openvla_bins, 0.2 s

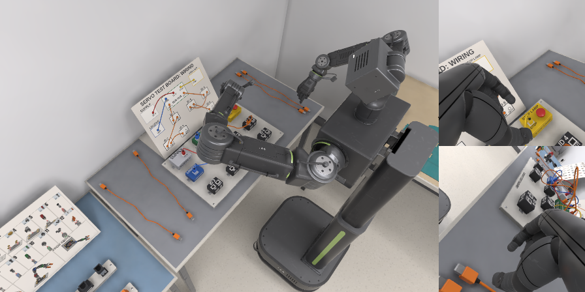R 419 -231 1568, -5 53 85, -70 58 -41, 19, tips 12 17 105, 12 61 105, 6 36 62, -9 34 55, -18 33 50. L 72 -219 1320, 37 30 88, 51 72 -47, 22, tips 13 -15 105, 12 -63 105, 5 -37 62, -8 -34 56, -18 -33 50. Base. Camera 2067, -2 -55 -84

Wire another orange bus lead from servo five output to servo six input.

130 131 136 131 124 124 61 128 128 128 128 128 128 128 128 128 128 128 128 128 128 128 150 102 145 127 132 135 71 128 128 128 128 128 128 128 128 128 128 128 128 128 128 128 128 128 128
